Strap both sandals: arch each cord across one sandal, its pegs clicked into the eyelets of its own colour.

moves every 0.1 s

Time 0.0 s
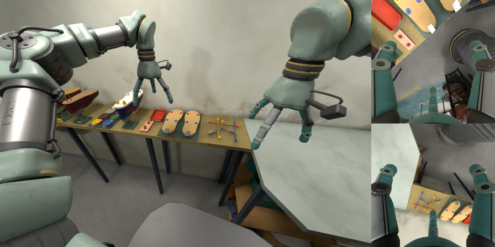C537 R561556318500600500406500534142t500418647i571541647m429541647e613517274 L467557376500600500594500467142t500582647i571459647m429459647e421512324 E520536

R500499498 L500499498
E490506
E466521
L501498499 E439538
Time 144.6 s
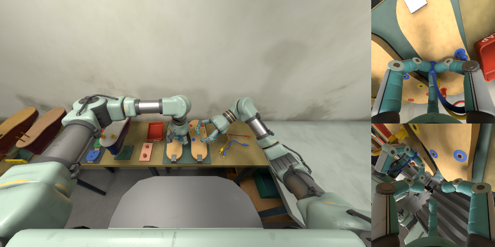C549 R520623334424555465555525420037t500474632i523513632m477513633e594611294 L494635342497600506400498493007t500511631i511494632m490494632e428570322 E500549

hold
L499505500
L499508500
L499511499
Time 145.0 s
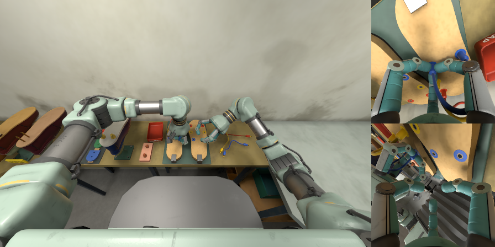C549 R520623334424555465555525420037t500474632i523513632m477513633e594611294 L495636343497600506400498493008t500511631i511494632m490494632e428570322 E500549

L499512499
L499511500
L499509500
L499505499
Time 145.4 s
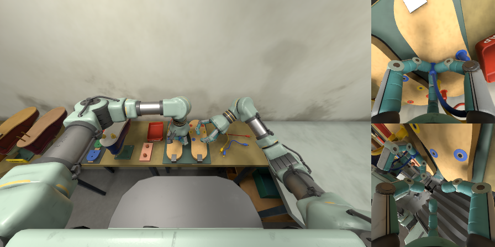C549 R520623334424555465555525420037t500474632i523513632m477513633e594611295 L495637343497600506400498493008t500511630i511494632m490494632e429571322 E500549

L499501499
L499500499
hold
hold
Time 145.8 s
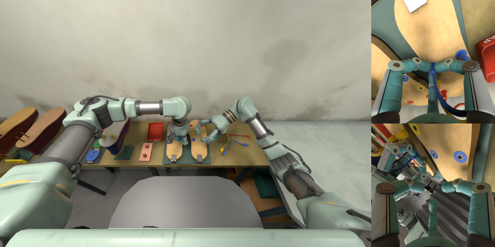C549 R520623334424555465555525420037t500474632i523513632m477513633e594611294 L494637342497600506400497493007t500511631i511494632m490494632e428570322 E500549

hold
hold
L499498500
L499497500
L499498500
hold
L499499500
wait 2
Rt500503500i499499500m501499500 Lt500487491i481511483m519511483
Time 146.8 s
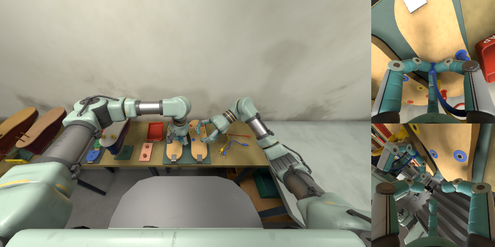C549 R520623333424555465555525420037t500474632i523513632m477513633e594611294 L494637342497600506400497493007t500511631i511494632m490494632e428570322 E500549

Rt500505499i496498498m504498498 Lt500497496i491505491m508505492
Rt500502500i500499500m501500500 Lt500508501i504498499m495498499
Rt500502499i497498499m503498499 Lt500512502i509495500m490495501
Rt500500501i499499501m501499501 Lt500512503i510494501m489493502
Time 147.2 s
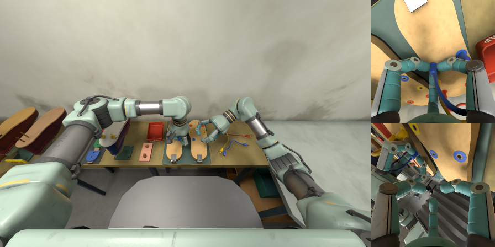C549 R520623333424555465555525420031t500477632i520512632m480512632e594611294 L495637342497600505400498493019t500518632i515492632m486492631e428570321 E500549

Rt500501500i498499500m502499500 Lt500510502
Rt500503499i496498498m504497498 L498498500t500508501i503498500m494497501
Rt500499500i500500501m500500501 Lt500506501i500499500m495499500
Rt500499501 Li499500500
Rt500498501 L496498500500501500500m498500500
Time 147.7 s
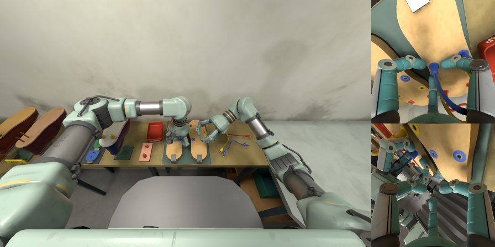C549 R520623333424555465555525420028t500478632i519511632m481511632e594611294 L495637342498600505400498493032t500524632i520488632m479487632e428571321 E500549

Rm499501500 L497495499500502500500
L498489498t500503501
L500480496m501501500
L501471494t500501501m502501500
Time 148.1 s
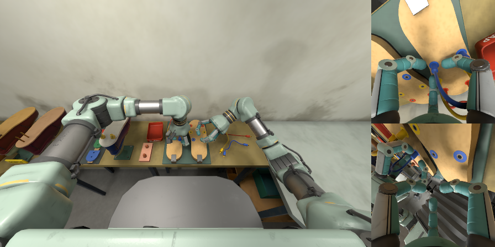C549 R520623333424555465555524420029t500477633i519511633m480511632e594611294 L495634341498600505400498494034t500526633i520489632m478488632e428568322 E500549

L501463492500499500500
L501457492t500498500e498472503
R503493499500502497500 L500456494500500500500t500497499e498471502
R507482500500506492500 L499458498499503501500t500497499
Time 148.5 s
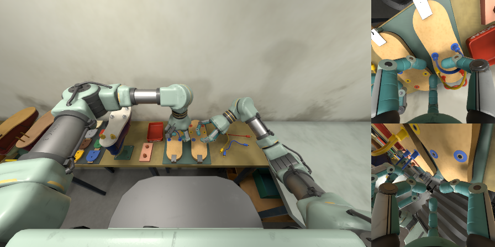C549 R520623333424555465555524420029t500477633i519511633m480511632e595611294 L496620339498600506400498494031t500525633i520489632m480488632e428558323 E500549

R516475502500509488500 L499462503499506502500
R525478504500512485500 L499468506499508503500
R534486506500513483500 L499473508499509503500
R540492508500514483500 L499477510499509503500
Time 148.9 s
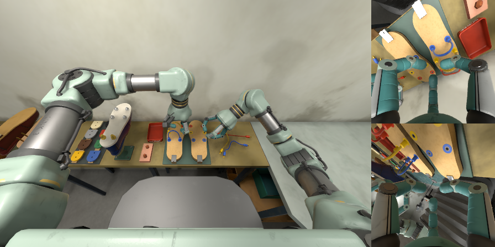C549 R528616335431568475546515413029t500477633i519511633m480511632e604603295 L495609341495600505400495502030t500523633i520489632m480489632e429549323 E500549

R544497509500514483500 L499479511499509503500
R546500510499514483500 L498481512499509503500
R547503510499513482500 L498482512499509503500
R548505511499513482500e519482496 L498483513499509503500
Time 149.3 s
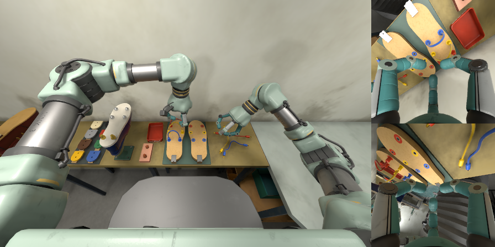C549 R546617340444582486532506406029t500477633i519511633m480511632e614593293 L495602346492600504401491514030t500523633i520489632m480489632e432544324 E500549

R549507510500513483500 L498484514499509504500
R550509511500514483500 L498485514499509503500
R549510511500514482500 L497484514499509503500
R548512511500514482500 L497484514499509503500
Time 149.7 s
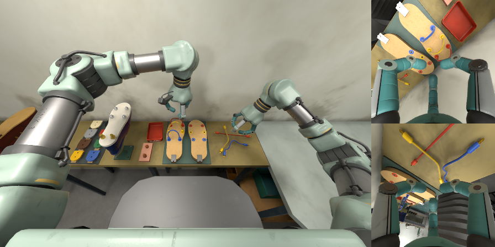C549 R565620344462592494516500401029t500477633i519511633m480511632e621587290 L494596351488599503404488526030t500523633i520489632m480489632e435540324 E500549

R545515510500513482500 L497485513499509503500
R543518510500513482500 L497486514499509503500
R539522509500514482500 L497485514499509503500
R534527508500514483500 L498485515499509503500
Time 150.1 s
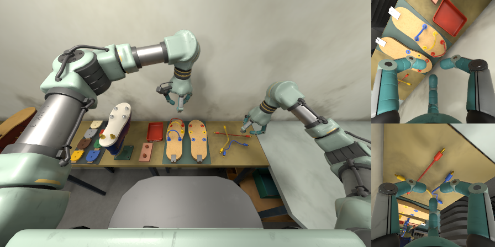C549 R582627349482598498499498400029t500477633i519511633m480511632e623584288 L493591357484599503408484537030t500523633i520489632m480489632e439537324 E500549

R526532505500512484500e491515502 L498485514499508503500
R517535503500510487500 L498487513500507502500
R508529501500507491500 L498490509500505502500
R502515500500504495500
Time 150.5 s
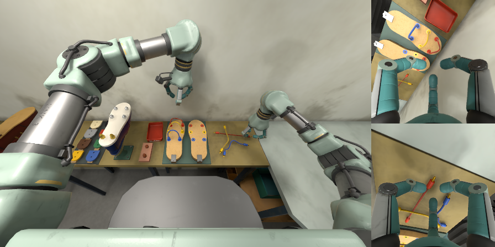C549 R590640351499600499485499401029t500477633i519511633m480511632e621590288 L493586362482598504413482545030t500523633i520489632m480489632e443535324 E500549

R499504499 L498497500
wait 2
R499498499
hold
R498497500
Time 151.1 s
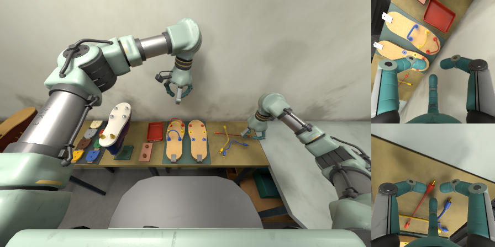C549 R590641351501600499484499401029t500477633i519511633m480511632e620590288 L493586362481598504413481546030t500523633i520489632m480489632e443535324 E500549

hold
hold
hold
R500509499500499499500
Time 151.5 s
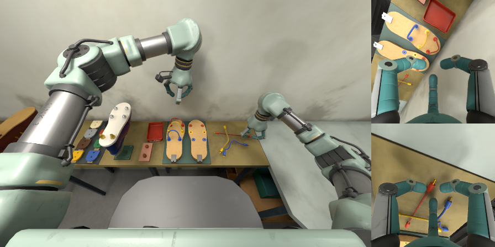C549 R590641351501600499484499401029t500477633i519511633m480511632e620590288 L493586362481598504413481546030t500523633i520489632m480489632e443535324 E500549

R500517499500498499500
R500517499500498499500
hold
hold
